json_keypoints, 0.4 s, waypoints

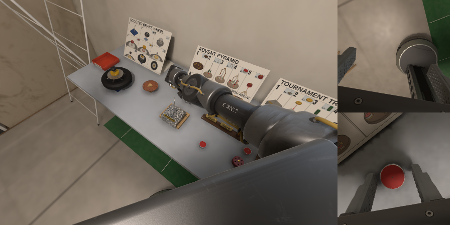R 667 -322 784, 8 -33 -94, -97 -24 0, 54. L 471 423 1249, 0 0 -100, 0 -100 0, 110. Base. Head -17 54. Camera 119 -22 1491, 56 -17 -81, -30 -96 0
{"right": {"points": [657.0, -282.8, 897.2, 702.7, -313.5, 784.3, 631.2, -331.4, 784.4]}, "left": {"points": [470.8, 422.6, 1369.2, 470.8, 357.6, 1249.2, 470.8, 487.6, 1249.2]}, "base": [0.0, 0.0, 0.000], "head": [-0.300, 0.950]}

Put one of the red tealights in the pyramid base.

{"right": {"points": [658.2, -282.3, 896.7, 677.7, -320.2, 784.0, 658.3, -325.0, 784.1]}, "left": {"points": [471.0, 422.9, 1368.9, 471.1, 357.8, 1248.9, 471.0, 487.8, 1248.9]}}
